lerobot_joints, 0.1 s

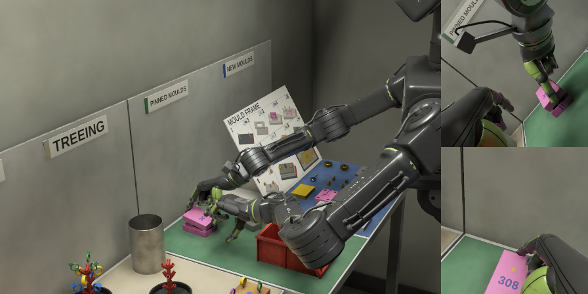R joints 54 17 -74 75 13 -57 97, 625 -25 47, 24 34 -91, 93 -35 11, 52, tips 15 4 125, 15 97 126, 7 45 62, -10 43 56, -22 42 51. L joints 52 39 -90 105 -24 -52 81, 545 78 81, 60 -4 -80, -72 40 -56, 52, tips 15 -1 124, 15 -92 125, 7 -43 74, -10 -40 66, -21 -39 60. Torso joints 467. Base. Camera 125 1388 847, 27 -89 -37, -96 -28 -4
{"right_j1.pos": 53.9, "right_j2.pos": 17.3, "right_j3.pos": -73.9, "right_j4.pos": 75.3, "right_j5.pos": 12.6, "right_j6.pos": -57.2, "right_j7.pos": 97.3, "right_grip.pos": 54, "right_thumb_x.pos": 14.6, "right_thumb_y.pos": 4.0, "right_thumb_z.pos": 124.9, "right_index_x.pos": 14.6, "right_index_y.pos": 97.2, "right_index_z.pos": 126.1, "right_middle_x.pos": 6.6, "right_middle_y.pos": 44.7, "right_middle_z.pos": 62.4, "right_ring_x.pos": -10.4, "right_ring_y.pos": 42.7, "right_ring_z.pos": 56.1, "right_little_x.pos": -21.8, "right_little_y.pos": 41.6, "right_little_z.pos": 51.2, "left_j1.pos": 52.4, "left_j2.pos": 38.5, "left_j3.pos": -89.7, "left_j4.pos": 105.0, "left_j5.pos": -23.7, "left_j6.pos": -52.2, "left_j7.pos": 81.4, "left_grip.pos": 54, "left_thumb_x.pos": 15.1, "left_thumb_y.pos": -0.7, "left_thumb_z.pos": 124.1, "left_index_x.pos": 14.7, "left_index_y.pos": -92.3, "left_index_z.pos": 125.3, "left_middle_x.pos": 6.6, "left_middle_y.pos": -43.5, "left_middle_z.pos": 74.5, "left_ring_x.pos": -10.0, "left_ring_y.pos": -40.1, "left_ring_z.pos": 66.1, "left_little_x.pos": -21.5, "left_little_y.pos": -39.2, "left_little_z.pos": 59.6, "t1.pos": 467.0, "forward.pos": 0.0, "left.pos": 0.0, "turn_left.pos": 0.0}

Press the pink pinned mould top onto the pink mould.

{"right_j1.pos": 53.1, "right_j2.pos": 17.8, "right_j3.pos": -73.3, "right_j4.pos": 75.4, "right_j5.pos": 12.1, "right_j6.pos": -55.3, "right_j7.pos": 98.1, "right_grip.pos": 39, "right_thumb_x.pos": 16.2, "right_thumb_y.pos": 38.5, "right_thumb_z.pos": 120.8, "right_index_x.pos": 16.0, "right_index_y.pos": 66.5, "right_index_z.pos": 127.7, "right_middle_x.pos": 6.6, "right_middle_y.pos": 44.8, "right_middle_z.pos": 62.4, "right_ring_x.pos": -10.6, "right_ring_y.pos": 43.0, "right_ring_z.pos": 56.0, "right_little_x.pos": -21.4, "right_little_y.pos": 41.6, "right_little_z.pos": 51.2, "left_j1.pos": 52.4, "left_j2.pos": 38.5, "left_j3.pos": -89.7, "left_j4.pos": 104.9, "left_j5.pos": -23.7, "left_j6.pos": -52.2, "left_j7.pos": 81.4, "left_grip.pos": 54, "left_thumb_x.pos": 15.2, "left_thumb_y.pos": -0.2, "left_thumb_z.pos": 124.3, "left_index_x.pos": 14.6, "left_index_y.pos": -92.2, "left_index_z.pos": 125.3, "left_middle_x.pos": 6.6, "left_middle_y.pos": -43.5, "left_middle_z.pos": 73.7, "left_ring_x.pos": -10.1, "left_ring_y.pos": -40.3, "left_ring_z.pos": 65.3, "left_little_x.pos": -20.7, "left_little_y.pos": -39.1, "left_little_z.pos": 59.1, "t1.pos": 467.0, "forward.pos": 0.0, "left.pos": 0.2, "turn_left.pos": 0.0}
